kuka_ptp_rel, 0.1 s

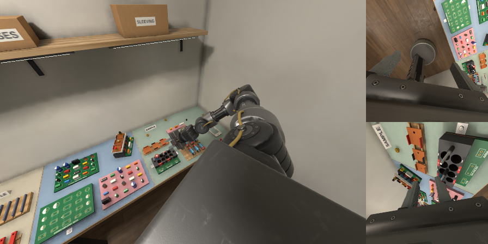R joints 49 73 -97 113 -1 -25 11, 470 -386 146, 63 26 -74, -78 15 -61, 35. L joints 152 36 -129 120 -69 42 -166, 420 290 559, 0 0 -100, 50 -87 0, 110. Torso joints 926. Base. Head -52 44. Camera 100 -66 806, 44 -57 -69, -79 -61 0

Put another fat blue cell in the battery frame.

R: PTP_REL {A1 -1.30, A2 0.56, A3 -0.72, A4 -0.03, A5 2.98, A6 -2.14, A7 -9.88}
L: PTP_REL {A1 0.01, A2 -0.03, A3 0.05, A4 0.04, A5 0.01, A6 0.01, A7 0.08}
